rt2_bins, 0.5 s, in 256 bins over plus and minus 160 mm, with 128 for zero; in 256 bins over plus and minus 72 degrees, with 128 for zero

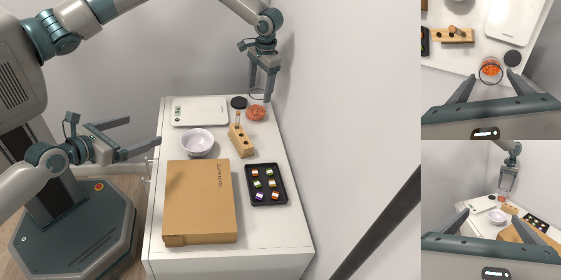R 435 237 193, -4 94 -34, 100 5 0, 125. L 520 698 118, 0 0 -100, -93 35 0, 92. Camera 988 -70 765, -48 51 -71, 74 68 0

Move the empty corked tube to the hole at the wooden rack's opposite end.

0 128 128 128 128 128 128 5 128 117 152 131 127 126 81
